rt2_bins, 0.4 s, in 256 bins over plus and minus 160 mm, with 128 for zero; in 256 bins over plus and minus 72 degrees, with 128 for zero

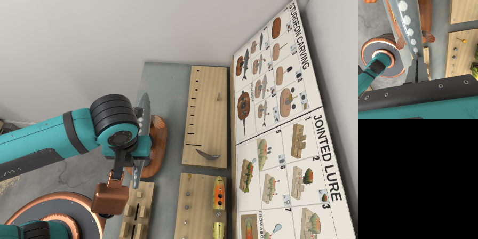R 489 -287 1032, -4 -1 -100, 54 -84 -1, 3. Base. Camera 390 -524 1645, 40 30 -87, 56 -83 -3

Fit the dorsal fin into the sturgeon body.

0 129 128 124 128 128 128 255 128 128 128
